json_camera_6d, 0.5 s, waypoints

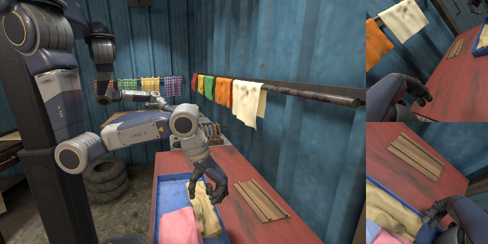R 56 210 493, -27 93 24, 96 23 17, 46, tips 15 16 124, 24 77 125, 6 77 125, -10 41 66, -22 39 60. L -44 15 1055, 34 94 4, -70 23 68, 45, tips 15 -17 124, 24 -77 125, 6 -77 125, -10 -40 66, -21 -39 60. Base. Camera 1290, -5 -96 -29
{"right": {"position": [0.056, 0.210, 0.493], "rotation": [-0.106, -0.272, 0.956, 0.958, 0.230, 0.172], "gripper": 0.046, "thumb": [0.015, 0.016, 0.124], "index": [0.024, 0.077, 0.125], "middle": [0.006, 0.077, 0.125], "ring": [-0.010, 0.041, 0.066], "little": [-0.022, 0.039, 0.060]}, "left": {"position": [-0.044, 0.015, 1.055], "rotation": [-0.628, 0.252, -0.736, -0.702, 0.226, 0.676], "gripper": 0.045, "thumb": [0.015, -0.017, 0.124], "index": [0.024, -0.077, 0.125], "middle": [0.006, -0.077, 0.125], "ring": [-0.010, -0.040, 0.066], "little": [-0.021, -0.039, 0.060]}, "base": [0.000, 0.000, 0.000]}

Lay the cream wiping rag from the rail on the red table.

{"right": {"position": [0.052, 0.190, 0.494], "rotation": [-0.105, -0.279, 0.955, 0.982, 0.124, 0.145], "gripper": 0.046, "thumb": [0.015, 0.016, 0.124], "index": [0.024, 0.077, 0.125], "middle": [0.006, 0.077, 0.125], "ring": [-0.010, 0.041, 0.066], "little": [-0.021, 0.039, 0.060]}, "left": {"position": [-0.044, 0.015, 1.056], "rotation": [-0.622, 0.255, -0.740, -0.706, 0.227, 0.671], "gripper": 0.045, "thumb": [0.015, -0.018, 0.124], "index": [0.023, -0.077, 0.125], "middle": [0.006, -0.077, 0.125], "ring": [-0.010, -0.040, 0.066], "little": [-0.021, -0.040, 0.058]}, "base": [0.000, 0.000, 0.000]}
